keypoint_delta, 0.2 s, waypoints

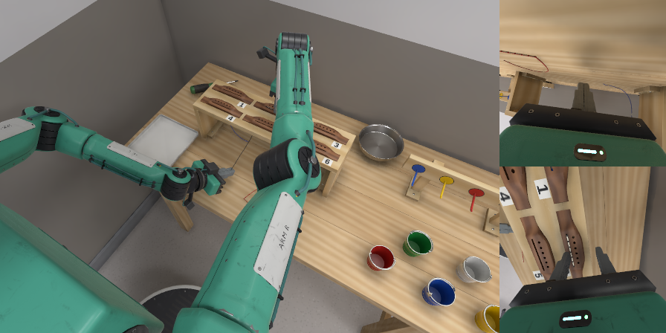R 79 681 665, -7 100 5, 50 -1 87, 50. L -90 828 511, 65 56 52, -63 1 78, 0. Camera 871, -3 84 54, 100 3 0

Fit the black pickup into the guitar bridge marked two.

R499499500 L499501498497500504503500497
